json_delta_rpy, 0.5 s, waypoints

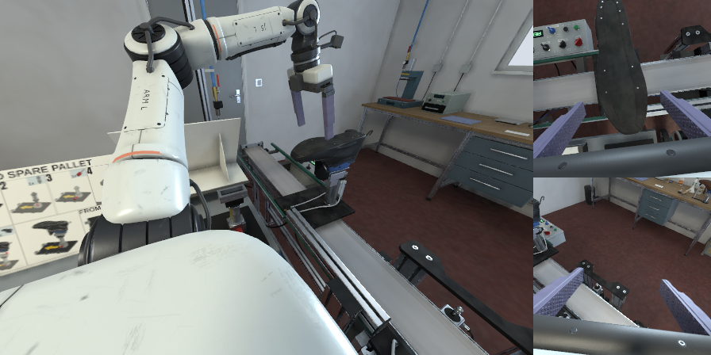R 462 -195 479, 72 41 -57, 50 -87 1, 128. L 470 506 364, 30 0 -95, -1 -100 0, 126. Base. Head 65 33. Camera 109 80 532, 36 76 -54, 90 -43 0

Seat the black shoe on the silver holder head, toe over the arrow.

{"right": {"position": {"x": -0.4, "y": 0.5, "z": 0.2}, "rotation": {"roll": 0.0, "pitch": 0.0, "yaw": 0.1}}, "left": {"position": {"x": 117.2, "y": -5.2, "z": -33.9}, "rotation": {"roll": 0.1, "pitch": -2.3, "yaw": -0.2}}, "head": {"pan": -0.2, "tilt": 0.0}}
